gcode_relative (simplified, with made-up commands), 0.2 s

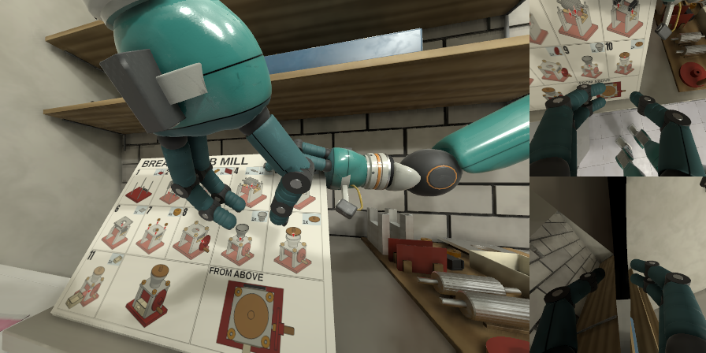R 495 -163 233, 57 82 4, -72 48 51, 35, tips 0 -27 145, 12 26 146, -12 26 146. L 358 -78 184, 46 -45 -77, -70 -72 0, 33, tips 0 26 145, 12 -25 146, -12 -25 146. Base. Head -20 -1. Camera 192 -30 212, 94 -34 2, -34 -94 0

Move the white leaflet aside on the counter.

T1 G91 G1 X0.0 Y0.0 Z0.0 A0.0 B0.0 C0.0 S27.0
T1 M100 (thumb) 0.0 4.3 -0.1
T1 M100 (index) 0.0 -5.5 0.3
T1 M100 (middle) 0.0 -5.5 0.3
T2 G91 G1 X0.0 Y0.0 Z0.0 A0.0 B0.0 C0.0 S33.8
